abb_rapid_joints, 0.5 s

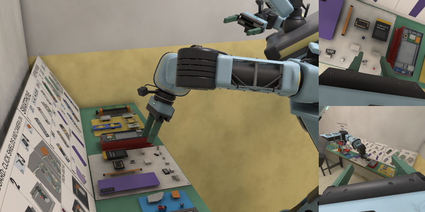R joints 114 120 -61 140 -4 39 -83, 322 -291 361, 54 84 -7, 79 -48 37, 110. L joints 133 33 -111 107 -107 83 110, 557 194 63, 36 25 -90, 57 -82 -1, 50. Torso joints 379. Base. Camera 195 1258 501, 28 -92 -29, -96 -28 -4
T_ROB_R: MoveAbsJ [114.4,120.3,-61.2,139.6,-4.3,38.6,-83.4], vmax, fine, tool0;
T_ROB_R: g_MoveTo 110.0;
T_ROB_L: MoveAbsJ [133.3,33.5,-110.6,107.2,-107.2,83.0,110.1], vmax, fine, tool0;
T_ROB_L: g_MoveTo 49.9;
Set_torso [379.0];
Set_base [0.0,0.0,0.0];

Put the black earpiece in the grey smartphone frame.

T_ROB_R: MoveAbsJ [114.4,120.3,-61.7,139.7,-4.4,38.5,-83.8], vmax, fine, tool0;
T_ROB_L: MoveAbsJ [131.5,29.9,-111.2,105.4,-103.3,90.4,130.0], vmax, fine, tool0;
Set_torso [380.7];
Set_base [0.0,0.3,0.0];
